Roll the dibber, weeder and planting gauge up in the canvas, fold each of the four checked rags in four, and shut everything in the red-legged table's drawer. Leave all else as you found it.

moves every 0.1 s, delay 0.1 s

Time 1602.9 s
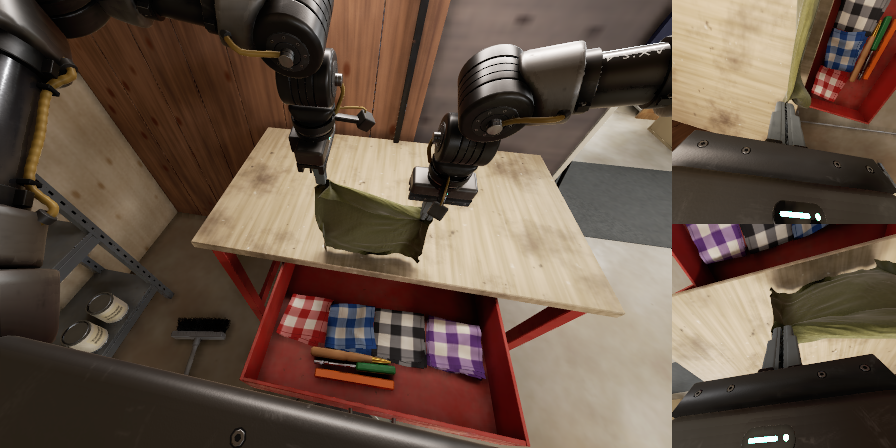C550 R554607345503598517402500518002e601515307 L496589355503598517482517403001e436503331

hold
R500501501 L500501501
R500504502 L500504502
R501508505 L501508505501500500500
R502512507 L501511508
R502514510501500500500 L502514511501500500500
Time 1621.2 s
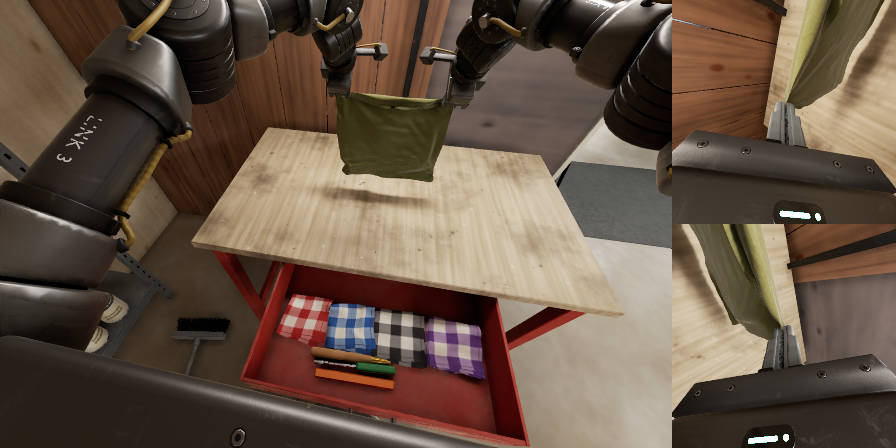C550 R574576415511577563513436575003e587523314 L510575426511576563486564425001e461522337

hold
hold
hold
hold
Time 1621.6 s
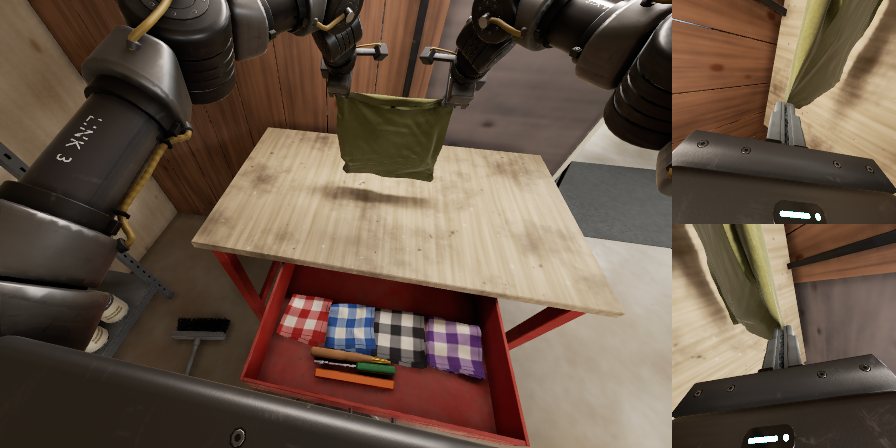C550 R574576415511577563513436575003e587523314 L510575426511576563486564425001e461522337

hold
hold
hold
hold
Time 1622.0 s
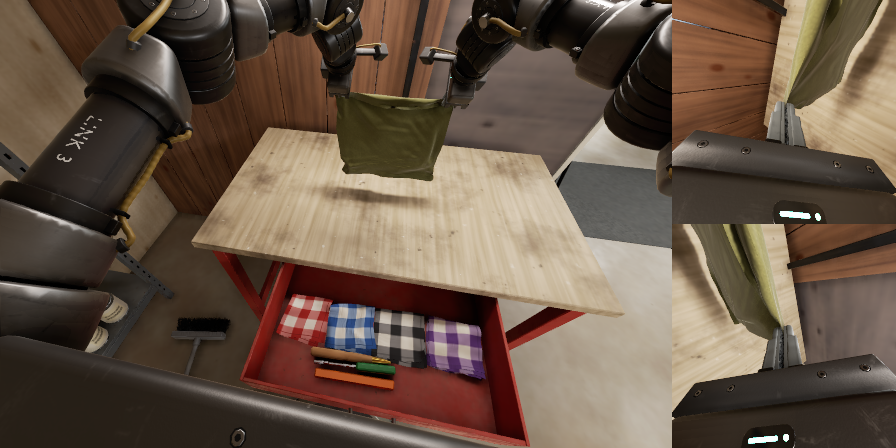C550 R574576415511577563513436575003e587523314 L510575426511576563486564425001e461522337

hold
hold
hold
R500502500 L500502500
R500505501 L500505501
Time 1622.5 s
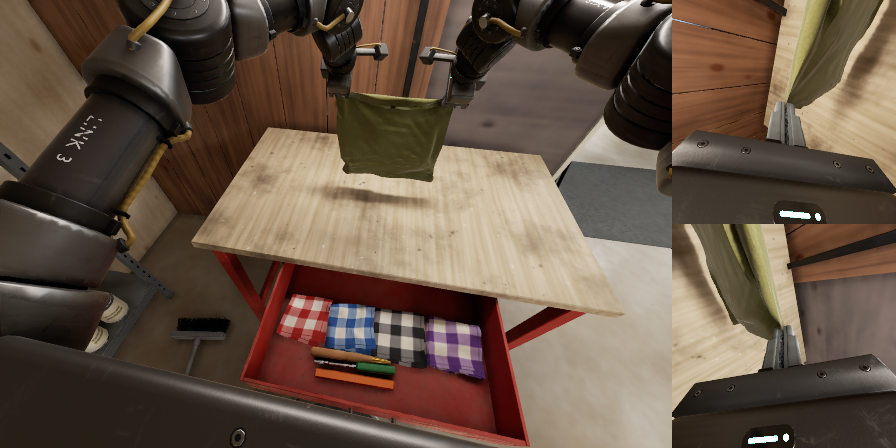C550 R574576415511577563513436575003e587523314 L510575426511576563486564425001e461522337

R500509502499500500500 L500509502499500500500
R500513502 L500513502
R500517501499500500500 L501518501499500500500
R501519500498500500500 L500520500499500500500
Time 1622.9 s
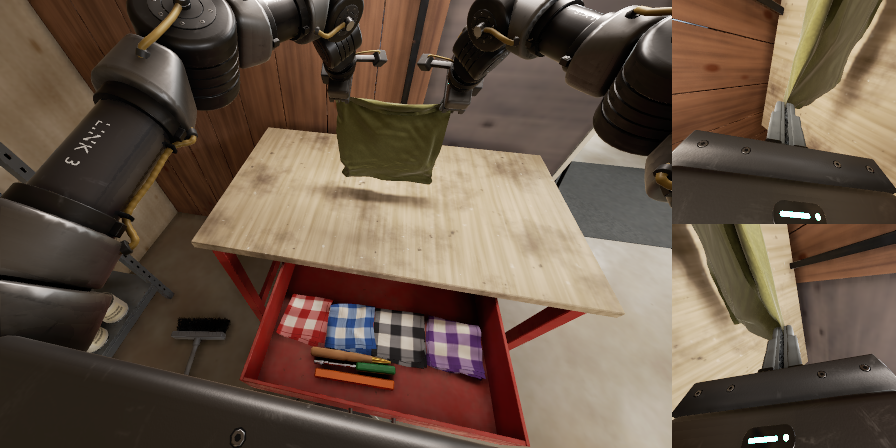C550 R574581416511577562513437576003e586526315 L510580427511577562486563424001e462525338

R500520497497500501500 L500519497498500500500
R499520494497500501500 L499519494497500500500
R498519491497500501500 L498519491496500501500
R498519488497500500500 L497519489496500501500
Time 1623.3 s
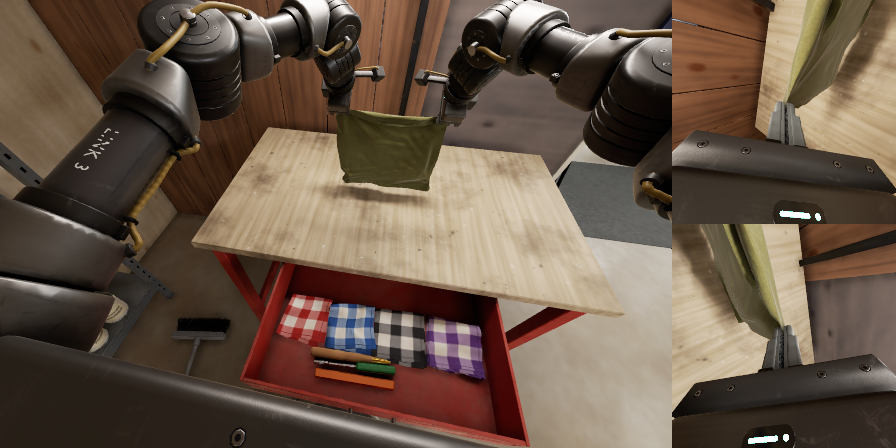C550 R573589414510580559514440579003e587530316 L510589425511580559485560422001e461529339

R498519485496500500500 L497520486496500501500
R497520483495500501500 L497520483496500501500
R496519482495500501500 L497520481495500501500e490503502
R496520480495500501500 L496520480495500501500e491501502
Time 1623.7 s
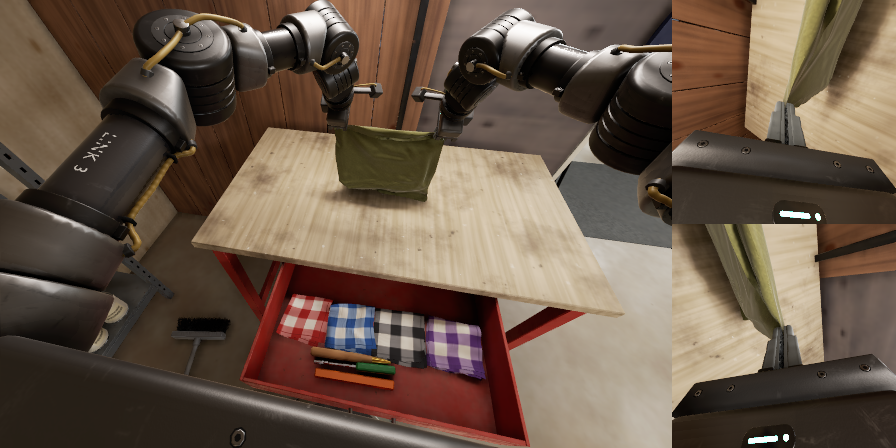C550 R572597408510584554514445582003e591533315 L509597419510583554485555418001e457531340

R497520480495500501500 L496520480494500501500e491504502
R497520480495500501500 L496520480494500501500e491506502
R496520480495500501500 L496521480495500501500
R496521480494500501500 L496521480495500501500
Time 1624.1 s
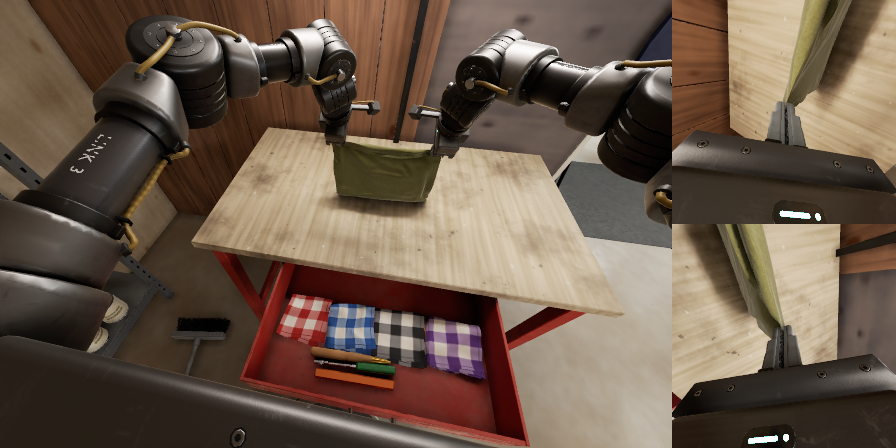C550 R571606399509587548515451586003e596535315 L507605410508587548484549414001e453533341

R496520480494500501500 L497519480495500501500
R497520479495500501500 L496520480494500501500
R497520480495500501500e506505499 L496520480494500501500
R497521480495500501500 L496520480495500501500
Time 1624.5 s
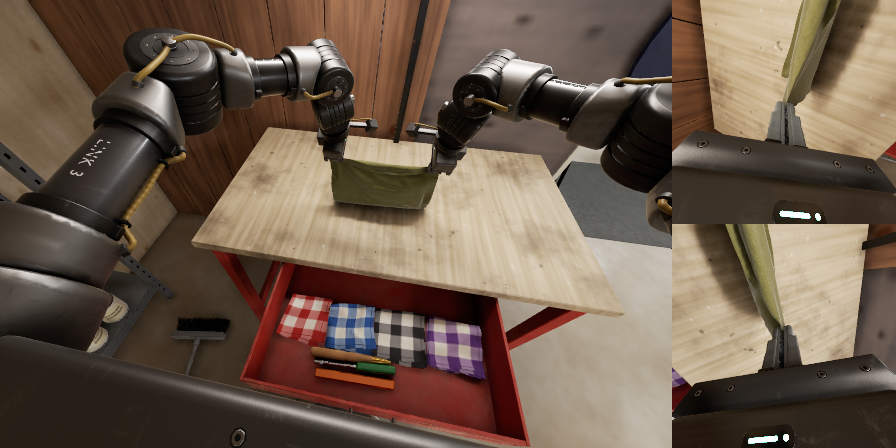C550 R569614391508591541516458589003e599539314 L505614402507591541483542411001e450537342

R496520480495500501500 L497520480495500501500
R495520479495500501500 L496521480495500500500
R496520480494500501500 L496520480494500501500
R497520480494500501500 L496520480494500501500
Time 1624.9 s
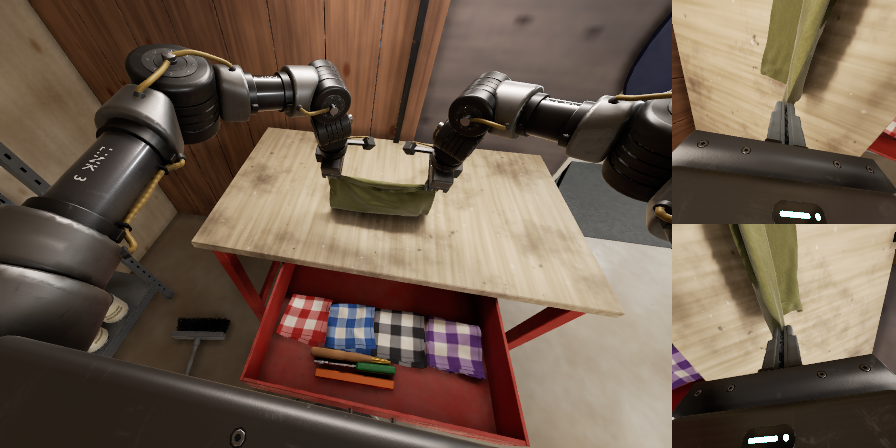C550 R568623383506594535516465592003e601542314 L504622394506593535483535408001e448541343

R496520480494500501500 L497521479494500501500
R496520480495500501500 L496520480495500501500
R496520479494500501500 L496520479494500501500
R497520479494500501500 L496520479494500501500
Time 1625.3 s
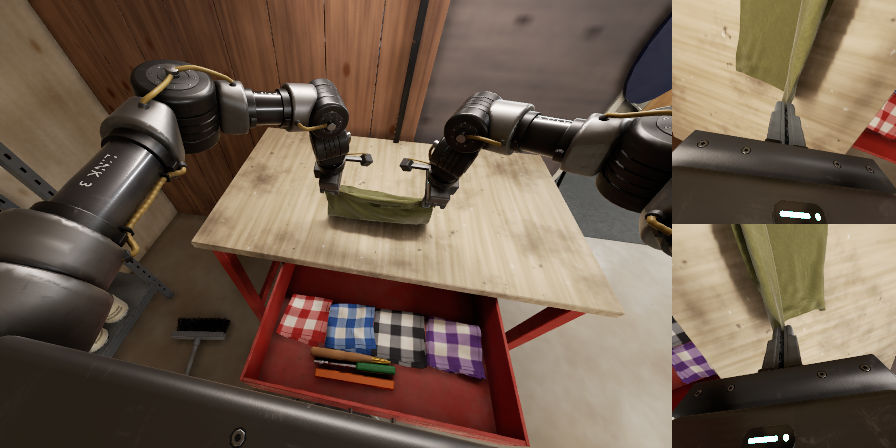C550 R566631374505596527517472595003e602547314 L502631386505596527483528406001e446546343

R497520479494500501500 L496520480494500501500
R496520479494500501500 L496520479494500501500
R496520480494500501500 L496519480494500501500e499508501
R496520480494500501500 L496520479494500501500
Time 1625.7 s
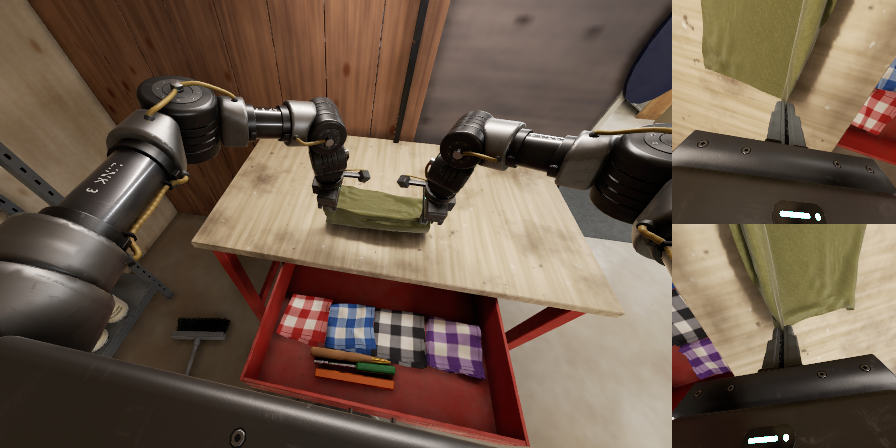C550 R565640366504598519517481597003e603552313 L501639377504598519482520404001e445551344

R497520479494500501500 L496520480494500501500
R497520479494500501500 L496520479494500501500
R497519480495500501500 L497519480494500501500
R496519480495500501500 L497519480495500501500
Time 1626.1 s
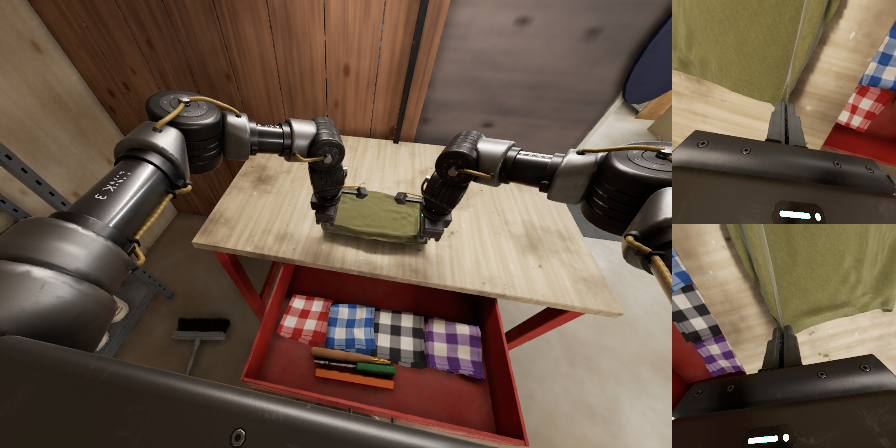C550 R563648357502599511517489598003e604558313 L499648369502599511482511402001e445556343

R496517481495500501500 L497517481495500501500
R496515482495500501500 L496515482495500501500
R497511484496500501500 L497512484496500501500
R497509485496500501500e500504500 L497509485496500501500
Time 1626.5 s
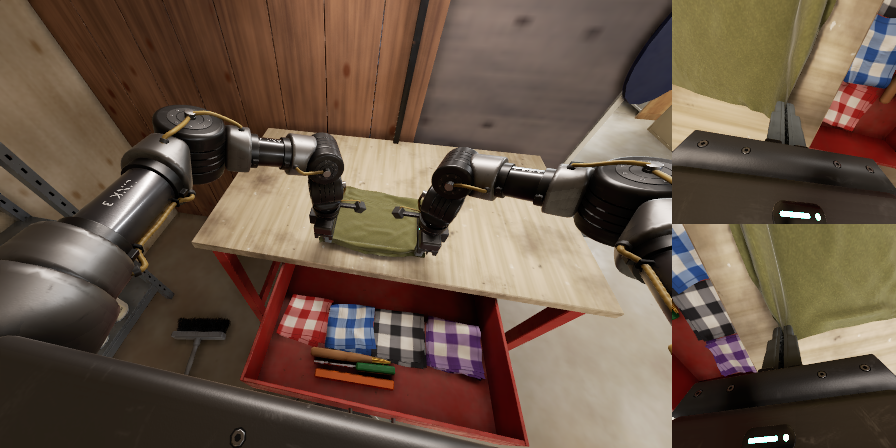C550 R562655350501600504518496598003e605563312 L498654361501600505482505402001e444561343

R498506487497500501500 L498506487497500501500
R498505489497500500500 L498505489497500501500
R499504493498500500500 L498505493
R499504497 L499505497
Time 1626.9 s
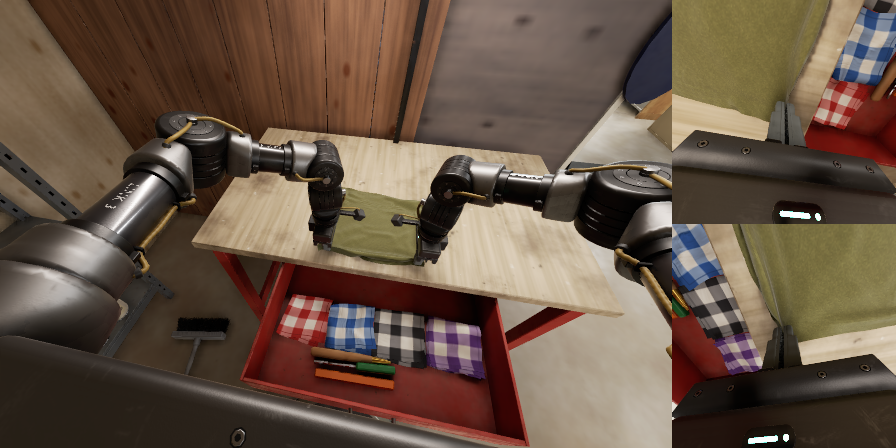C550 R561657346500600500518499598003e605563312 L497657357500600501482501402001e444563343

R500504500499500500500 L500504500499500500500
R501504502 L501503502
hold
R500501501 L500501502
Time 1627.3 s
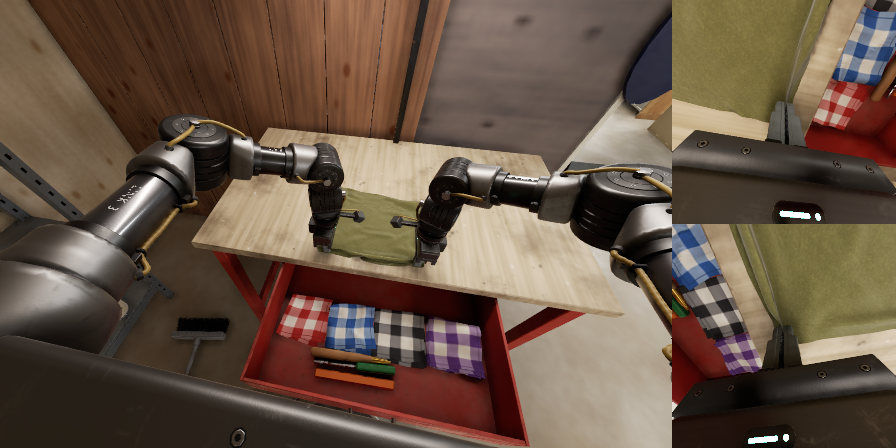C550 R561658346500600500518500598003e604564312 L497658357500600500482500402001e444564343

hold
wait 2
R500501500
L500501499
R500502500 L500503500
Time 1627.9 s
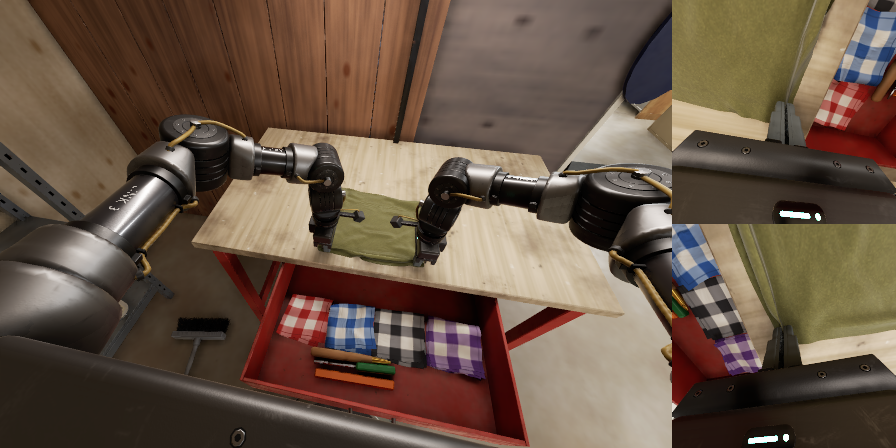C550 R561659346500600500518500598003e604564312 L497658358500600500482500402001e445564343

R500503500500500500511 L500503499500500500512
R500503497 L499502497
R499502495500500500518 L499501495500500500519
R499502494 L499501494
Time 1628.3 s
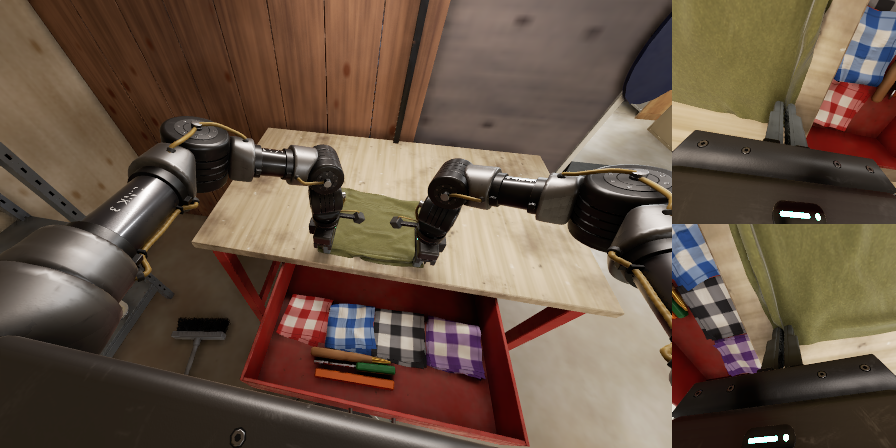C550 R561659346500600500518500598018e604565312 L497659357500600500482500402018e444564343

R499502494500500500507 L499501495500500500507
R500502495 L499501496
R500502495500500500507 L499501496500500500507
R499502495 L499501496
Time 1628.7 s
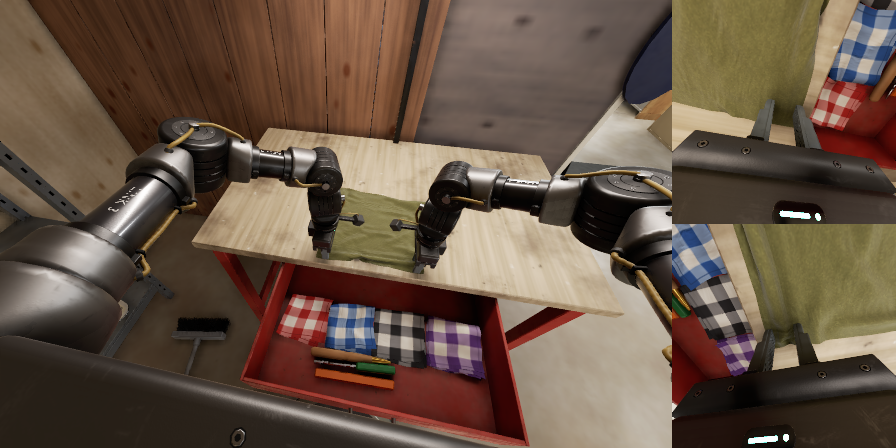C550 R561659344500600500518500598033e605565312 L497659355500600500482500402033e443565343

R499502495500500500506 L499501496500500500506
R500502496 L499501496
R500502496 L499501496
hold
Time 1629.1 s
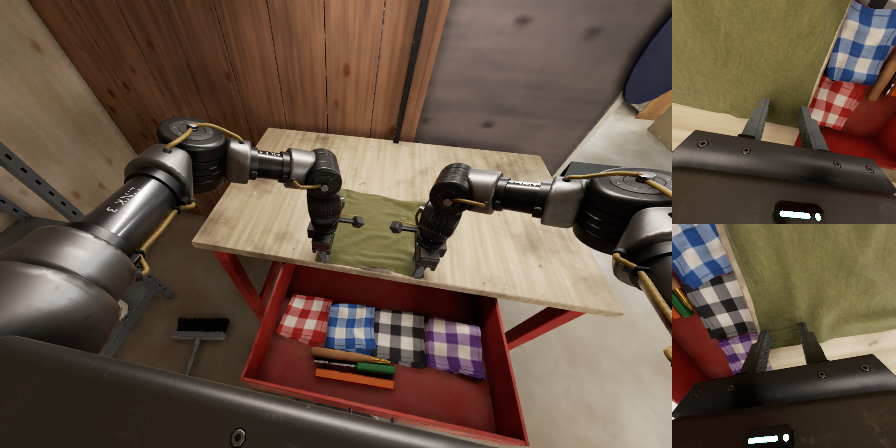C550 R560659342500600500518500598040e606565311 L497659353500600500482500402040e443565343

hold
hold
R500499499 L500498500
R501496499500500500503 L500495500500500500497
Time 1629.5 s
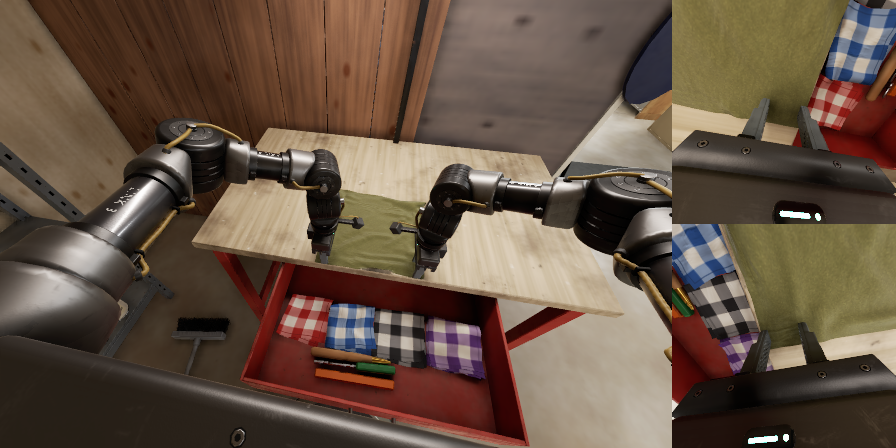C550 R560659342500600500518500598040e606565311 L496659353500600500482500402040e443565343

R501491499 L500490499e500489502
R501486498500500500504e503484501 L500486497500500500496
R501483496e504481501 L501483494e500484501
R503482494e505479500 L501484489e501480501
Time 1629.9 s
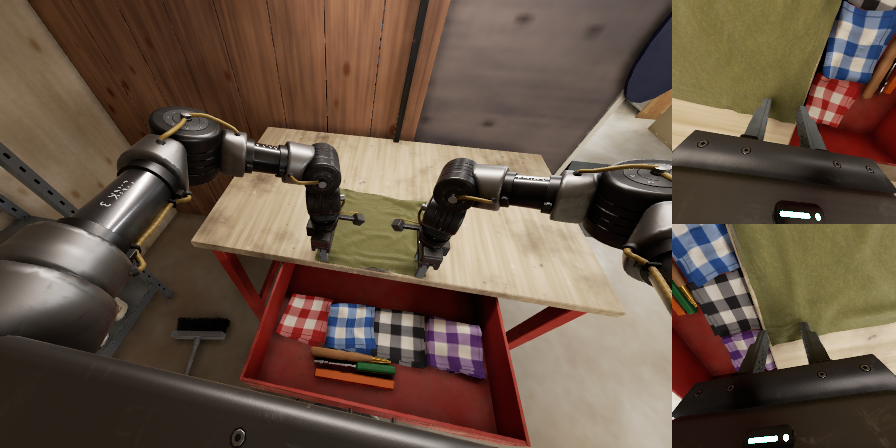C550 R561653341500600500517500598044e607560311 L497653352500600500482500402036e442559343

R505486488e509485497 L503488479498500500500
R508489482 L505492470498499501496
R510492479 L507496463497499501500e508499500
R511494476500499500504e517492491 L507499458e511494500
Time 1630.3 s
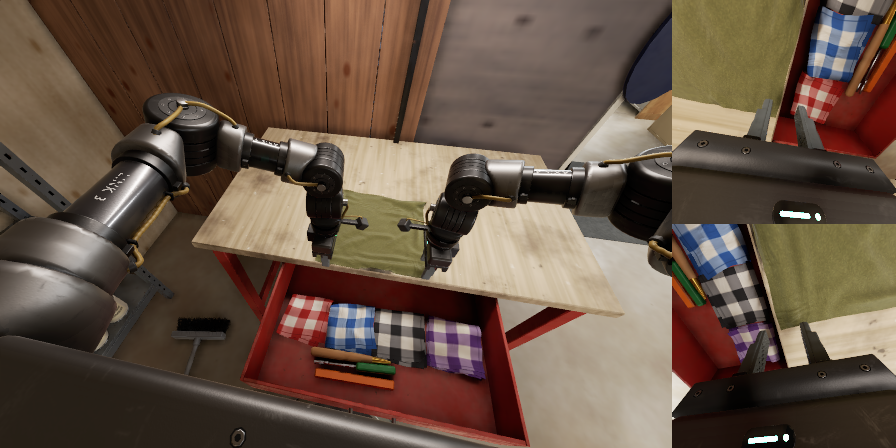C550 R564649334500600500518500598044e613555309 L498650341499600498483498401032e444556343

R511495475e516490491 L507499455497500500500e515495500
R511495475500499500505 L507500455497499501496e516502499
R511497475 L507502455496499501500e517509498
R511498477 L508505456496500501500e516509498
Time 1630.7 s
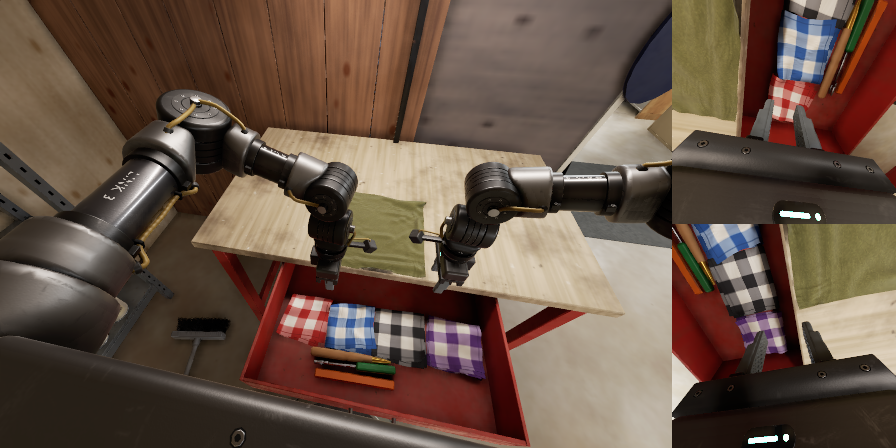C550 R568647324500600500516500599049e620552305 L501650322498600494484494401028e450555343

R510498480 L509509458496500500500
R508501480499499500503 L508516459496499501500
R507501483 L510518462495499501500
R506503484 L510522463495499501497
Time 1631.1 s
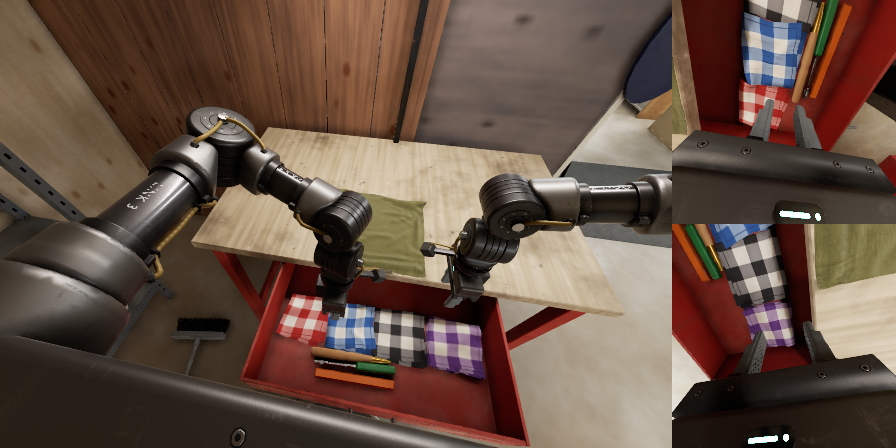C550 R572647316500600500515500599052e625553302 L505655306497599488485488402028e459563341

R505503485 L509524464495500501500
R505503486500499500500 L509525465496500500500
R505503487 L508524468496499500500
R504503488 L507523472497499500500
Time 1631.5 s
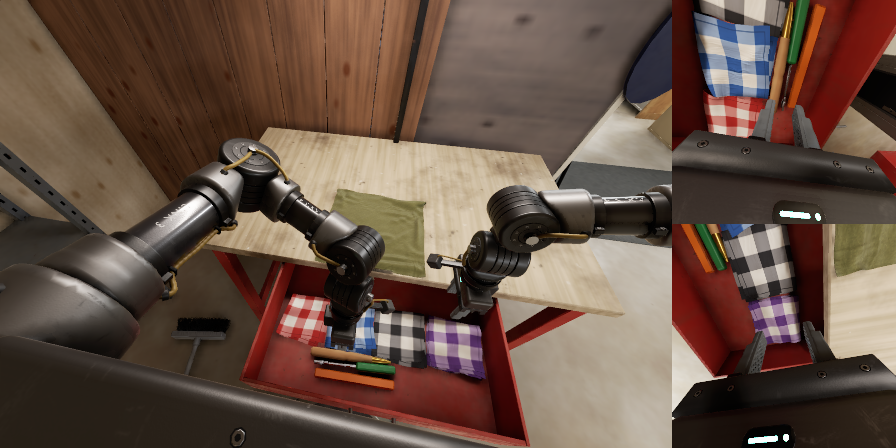C550 R574648310500600500515500599052e628554299 L509665291497598482486482403025e466575337

R503502490 L505522480498500501500
R502502493 L503521487
R501502494 L501520492499500500500e503514494
R500501495 L500520494e500513495
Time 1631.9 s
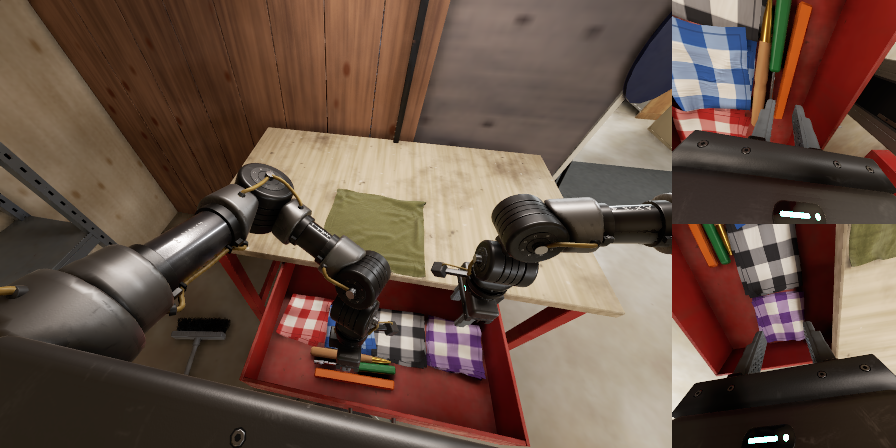C550 R575649307500600500514500599052e629555298 L510674285496598480486479403025e469583333

R500501496 L499520495e500514494
R501501496 L499519495e500514494
R501501496 L499517495
R500501496 L500514497
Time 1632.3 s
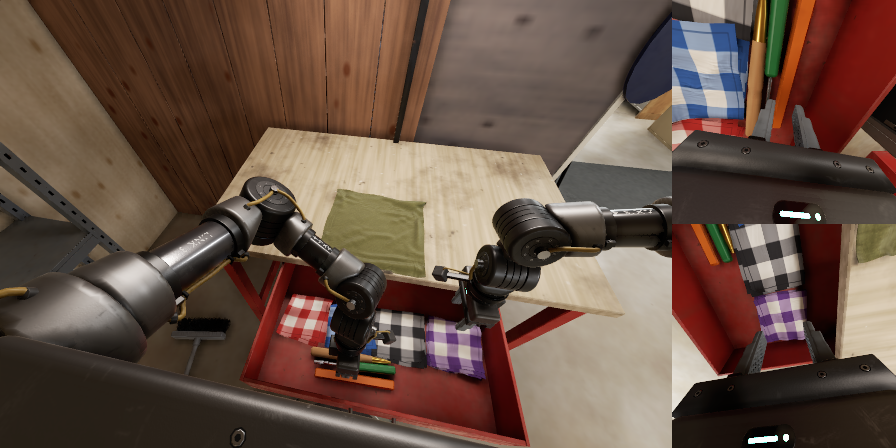C550 R575649305500600500515500599052e630556297 L510682283496598479486479403025e470589331

R500501497 L500510498
L500507499
L500503499
hold
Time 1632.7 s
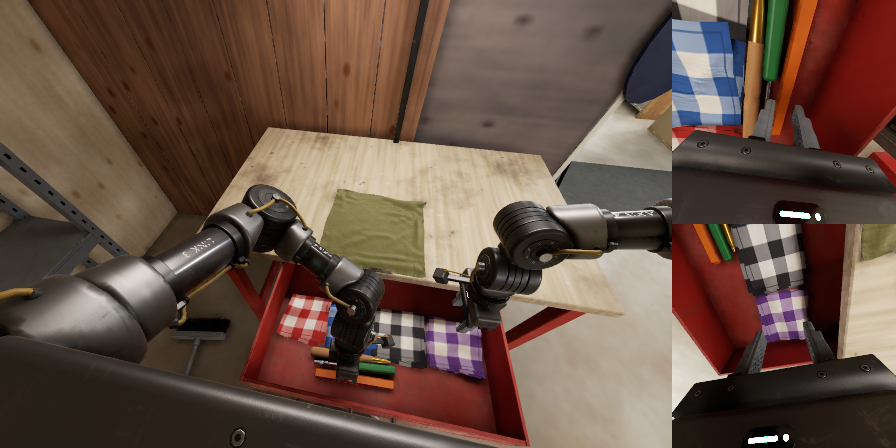C550 R576650304500600500515500599052e630556297 L510685282496598480486479403025e470591330

hold
hold
L499502500
L499503499501500500503
L499506498
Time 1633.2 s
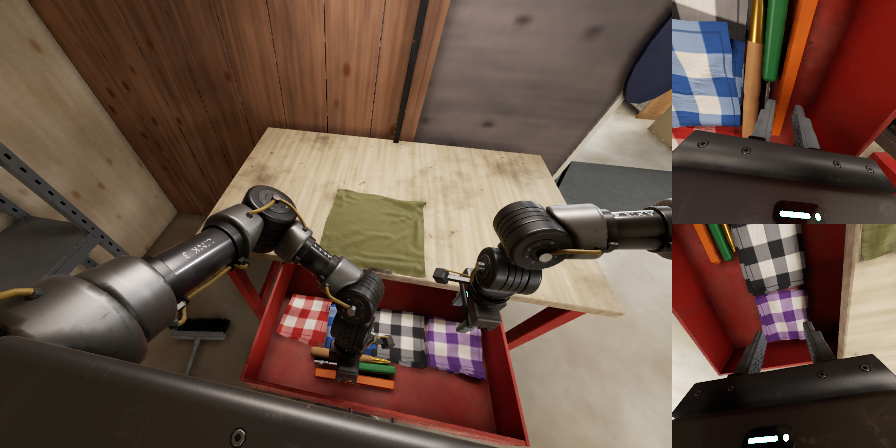C550 R575650304500600500515500599052e630556297 L510686282496598480486480403025e469592330

L499508497502500500504
L498510497
L498511497502500499500
L499511498
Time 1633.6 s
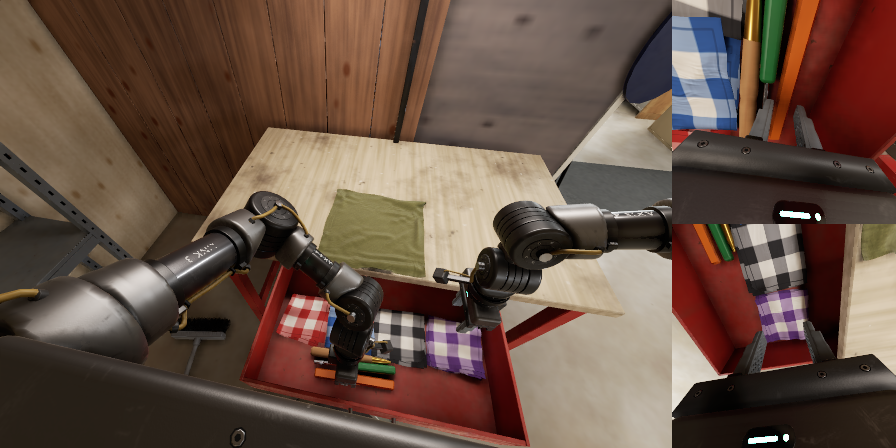C550 R575650304500600500515500599052e630556297 L509690281496598482486482403029e470595328

L499509498
L500508498
L499509498
L499511497
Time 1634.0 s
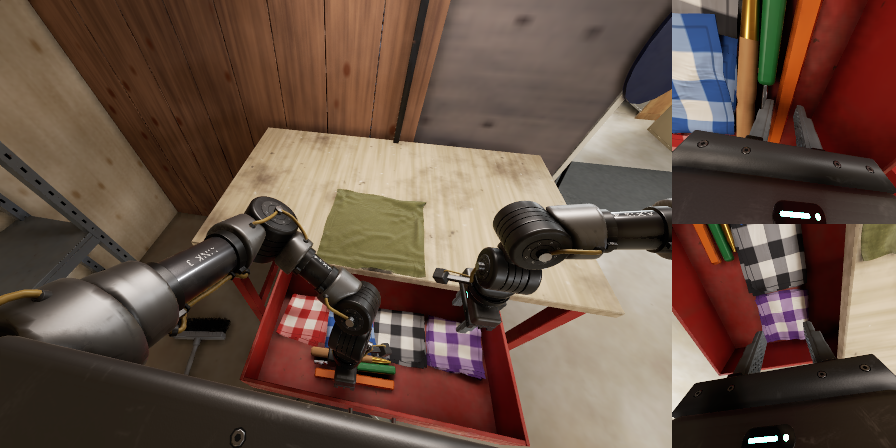C550 R576650305500600500515500599052e630556298 L509692281497599484486484402029e470596328

L499512497
L499513497
L499514497
hold
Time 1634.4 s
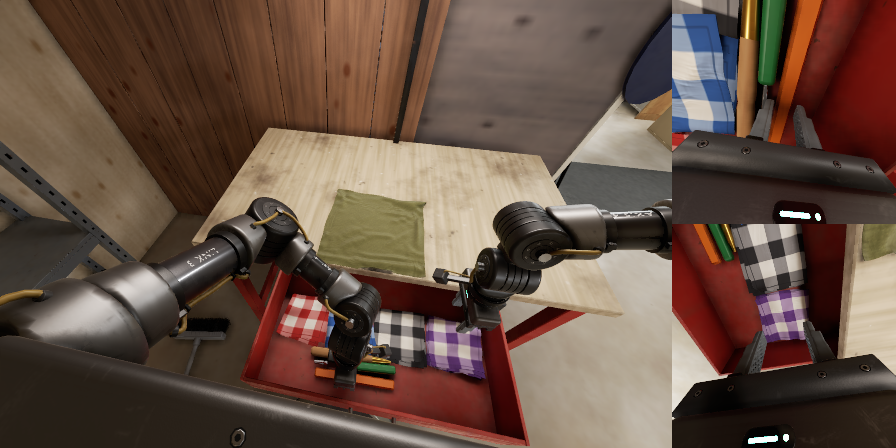C550 R576650305500600500515500599052e630556298 L510692281497599486486485402028e470596327

hold
L499514497497500501471
hold
hold
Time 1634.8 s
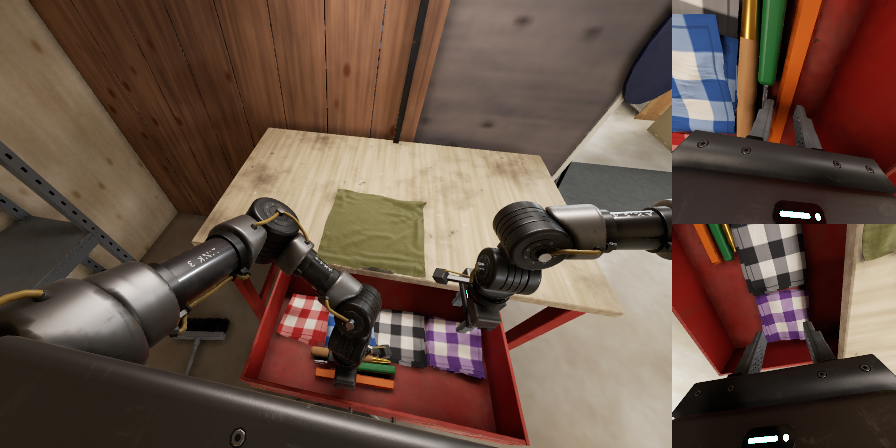C550 R576650305500600500515500599052e630556298 L510692281497599486486486402028e471596327

hold
hold
hold
hold
hold
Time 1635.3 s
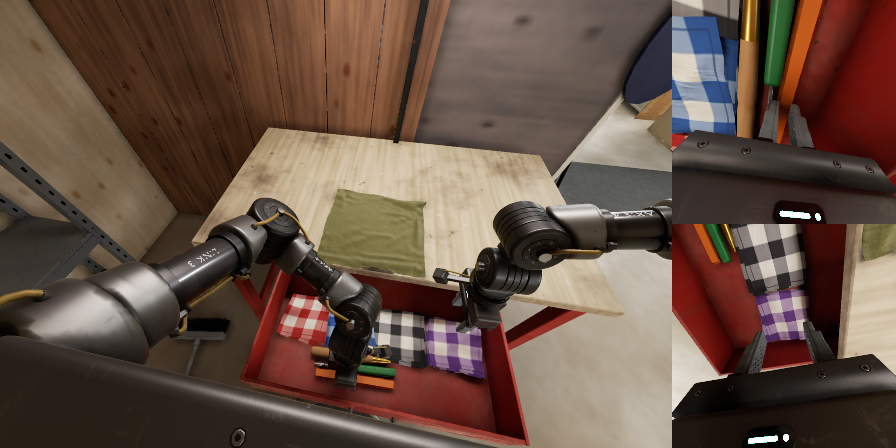C550 R575650305500600500515500599052e630556298 L510692281497599486486486402001e470596327

hold
hold
R500500500
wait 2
L497510495
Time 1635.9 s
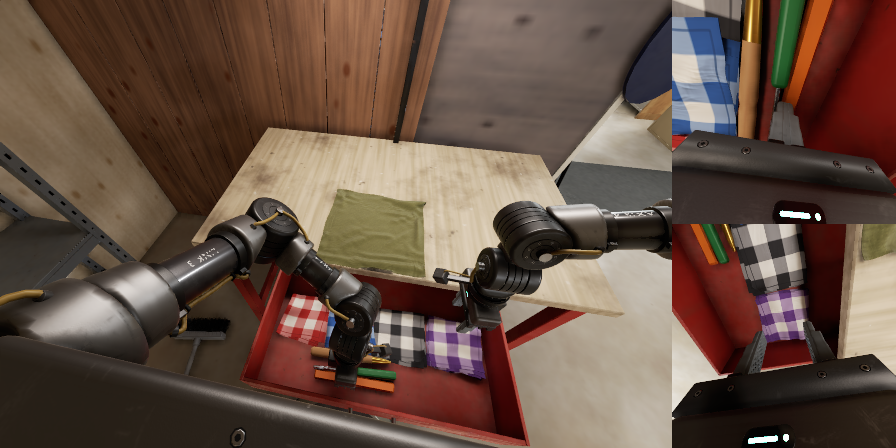C550 R575650304500600500515500599052e630556298 L510692281497599485486485402000e470596327

L497509495
L497506495
L497503496
L498499499498500501500
L499495501
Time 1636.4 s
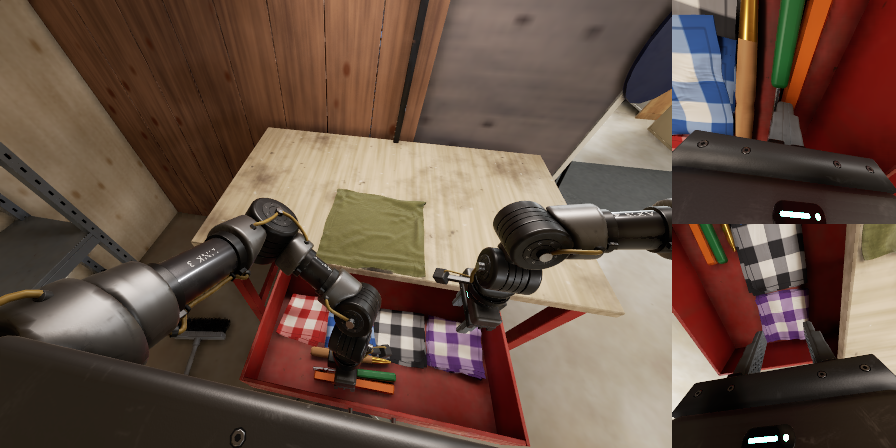C550 R575649304500600500515500599052e630556297 L509692280497599484486484402000e470596327

L500491501
L500490502499500500500
L500491502499500500500e501490505
L500492502e501491504
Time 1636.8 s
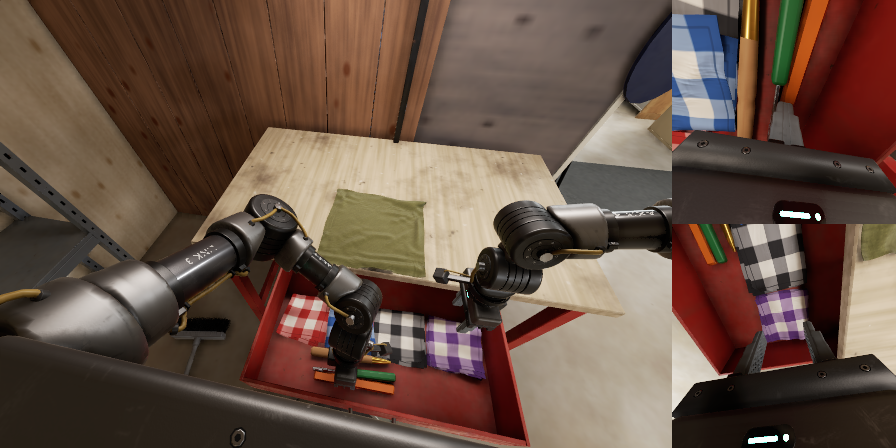C550 R575649304500600500515500599052e630556297 L509689281497598482486482403000e469594329

L500494500
L500497500
L500499500
hold
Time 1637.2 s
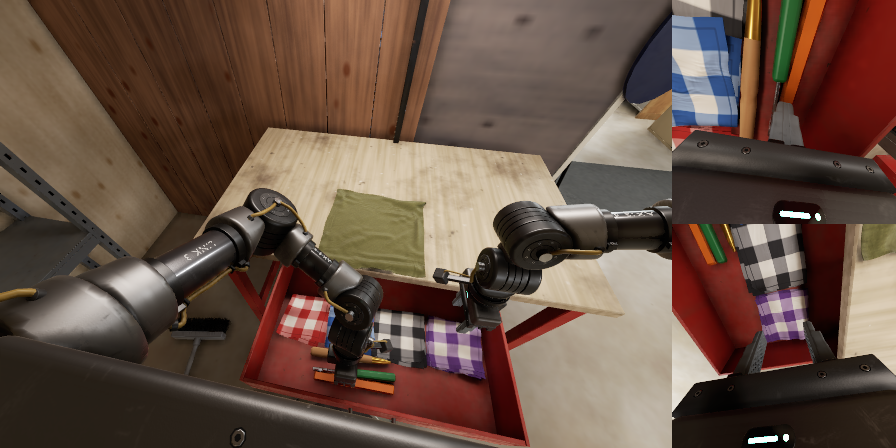C550 R575650304500600500515500599052e630556297 L509687281497598482486481403000e470592329

hold
hold
L500500502
L500499504501500500519
L501498507504499499500
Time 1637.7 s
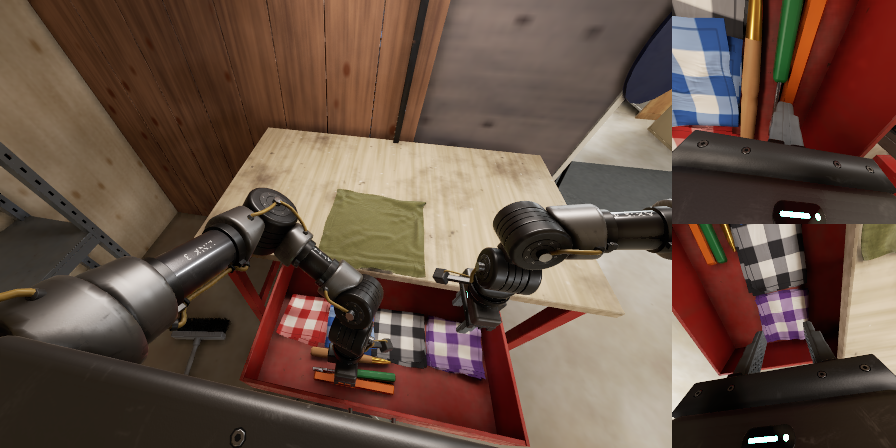C550 R575650304500600500515500599052e630556297 L509687282496598482486482403000e470592329

L501498509505499499536
L501499512506499499500
L501500514507499499500
L501501514507499499500
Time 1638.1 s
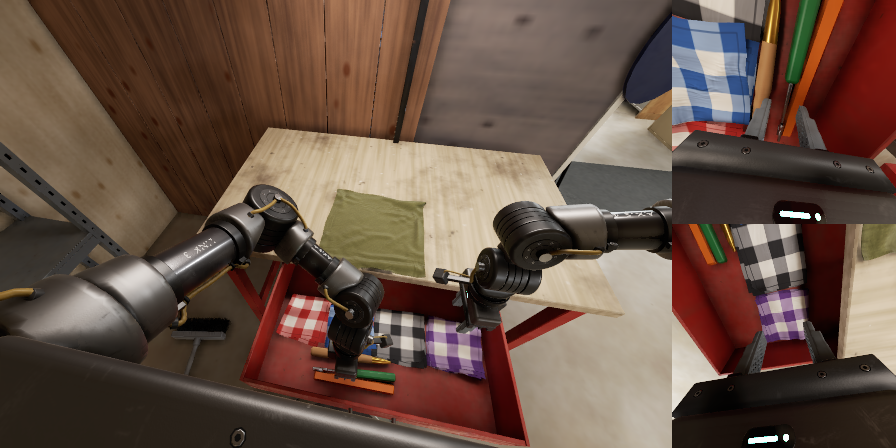C550 R575650304500600500515500599052e630556297 L510686287498600491487490401036e470590330

L501503513507500499500
L501505512506500499500
L501507509504500499500
L501508506
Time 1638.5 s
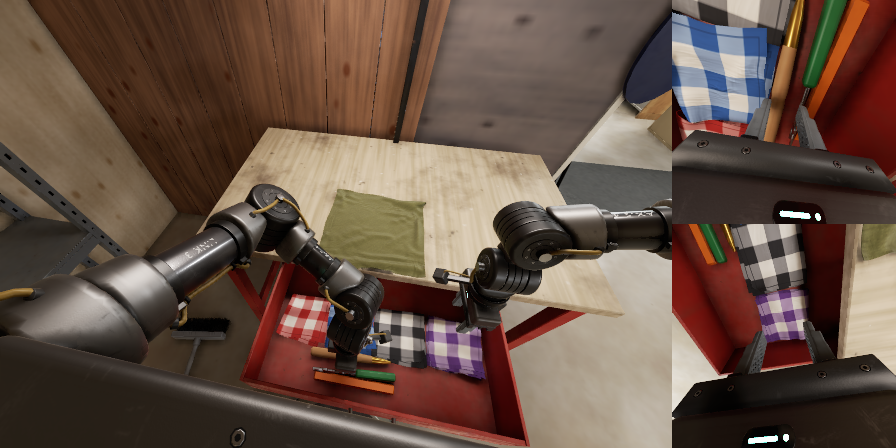C550 R575650304500600500515500599052e630556297 L510688291500600499487499401036e471591330

L500508503502500500500
L500508502
L500508500
L500508500
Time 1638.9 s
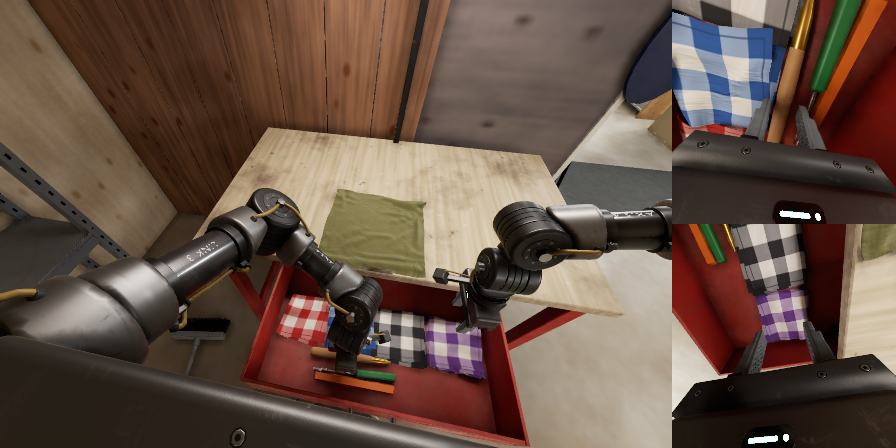C550 R575650304500600500515500599052e630556297 L510691292500600500487500401036e471593329

L500507500
L500506500
L500506499
L500505499
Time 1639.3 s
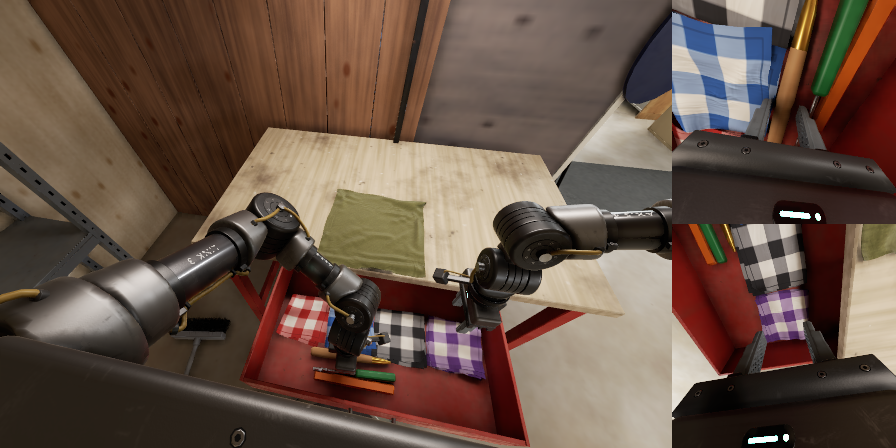C550 R575650304500600500515500599052e630556297 L510694292500600500487500401036e470595328

L500503500
hold
hold
hold
L500500500500500500464
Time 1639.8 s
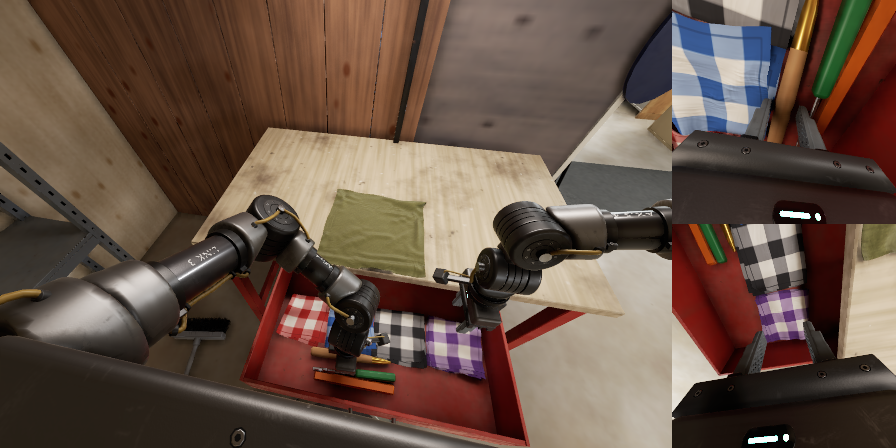C550 R575650304500600500515500599052e630556297 L510695292500600500487500401036e470595327

hold
hold
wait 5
L499499500
L499497499
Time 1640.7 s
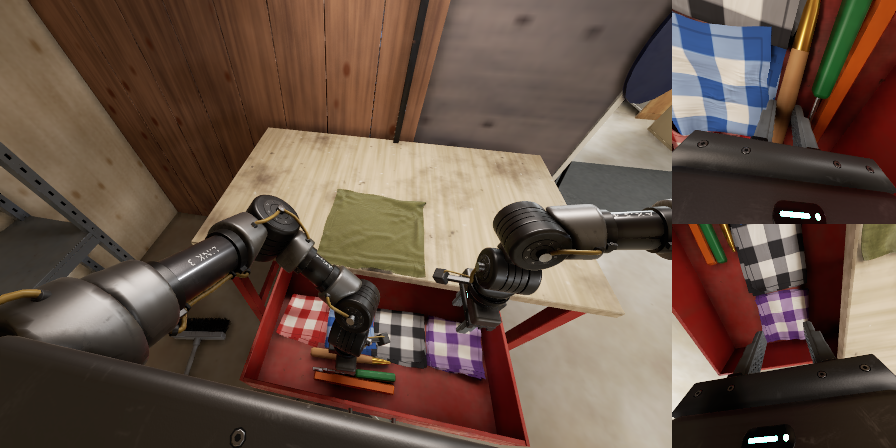C550 R575650304500600500515500599052e630556297 L510695292500600500487500401022e470595327

L500493499
L500491499e503492504
L500489500
L500488499
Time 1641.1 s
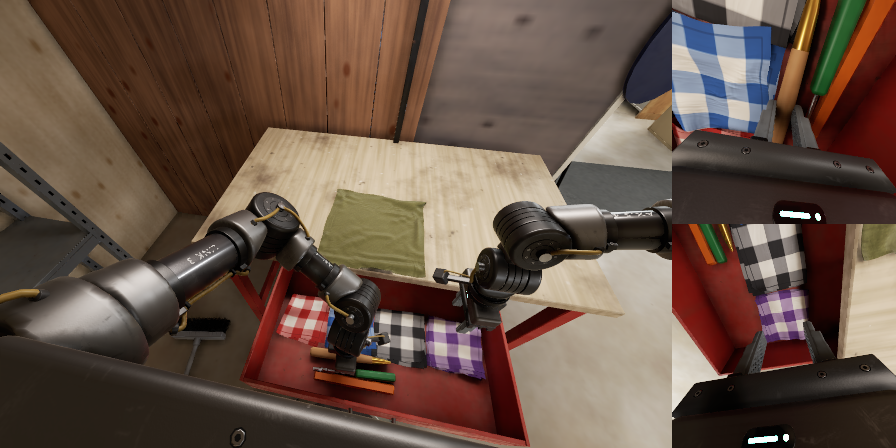C550 R575650304500600500515500599052e630556297 L510692292500600500487500401022e471592329

L500488499
L500490499
L500493500
L500495500
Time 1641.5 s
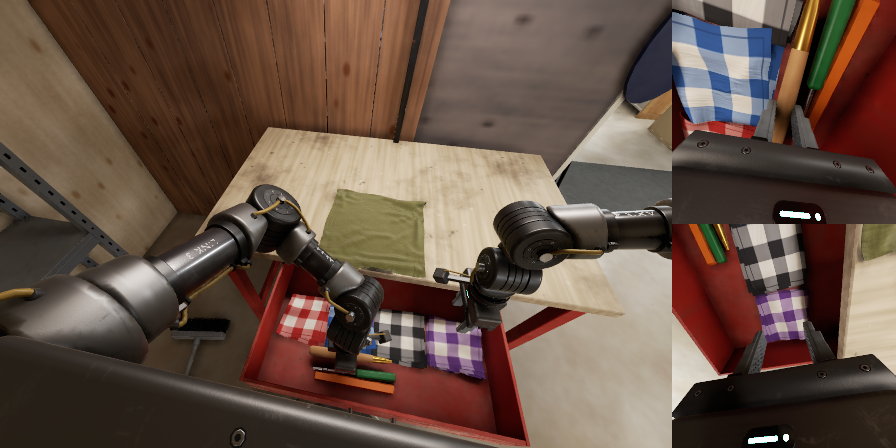C550 R575649304500600500515500599052e630556297 L510687292500600500487500401022e472590330

hold
hold
hold
R500500499 L500497501
R500500498 L501494502
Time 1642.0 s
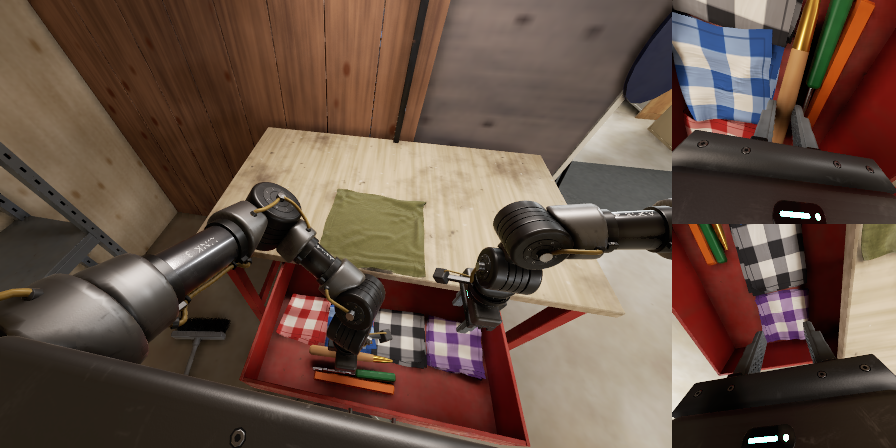C550 R575650304500600500515500599052e630556297 L510686292500600500487500401022e472589330

R500500496 L501489504
R500500495 L501484505
R500500494 L502480506
R500500493500500500497 L502477508
